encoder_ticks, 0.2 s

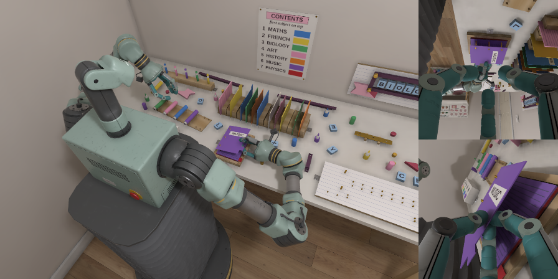R joints 3 50 -16 100 -71 69 -110, 403 -198 70, 22 96 -17, 1 -18 -98, 0, tips 0 -8 147, 6 5 146, -6 5 146. L joints 66 45 -40 131 -115 109 83, 381 107 272, 6 -57 -82, 82 50 -29, 29, tips 0 23 147, 19 -11 147, -20 -11 147. Torso joints 366. Base. Camera -271 -497 996, 52 37 -77, 46 -88 -10
2077,2612,1862,3186,1244,2836,798,0,0,-8,147,6,5,146,-6,5,146,2804,2559,1590,3538,735,3293,2989,29,0,23,147,19,-11,147,-20,-11,147,366,0,0,2048

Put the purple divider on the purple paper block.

2077,2603,1848,3165,1232,2837,776,0,0,1,142,-4,-2,140,5,-3,140,2804,2559,1590,3538,735,3293,2989,30,0,23,147,20,-11,147,-20,-12,147,366,0,0,2048
